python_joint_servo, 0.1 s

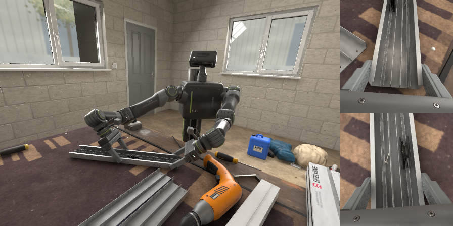R joints 33 62 64 90 -106 -80, 535 -506 829, 13 55 -82, 97 -24 0, 76. L joints 78 -20 21 55 -76 105, 591 -274 828, -19 -77 -61, -97 24 0, 76. Torso joints 539. Camera 1187 -378 1236, -95 12 -29, 12 99 4
right.servo_j([0.584, 1.074, 1.123, 1.564, -1.851, -1.402])
right.gripper.move(0.076)
left.servo_j([1.357, -0.352, 0.375, 0.955, -1.328, 1.835])
left.gripper.move(0.076)
torso.move(0.539)

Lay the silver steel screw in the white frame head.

right.servo_j([0.579, 1.072, 1.124, 1.558, -1.844, -1.408])
right.gripper.move(0.066)
left.servo_j([1.344, -0.359, 0.392, 0.934, -1.321, 1.846])
left.gripper.move(0.096)
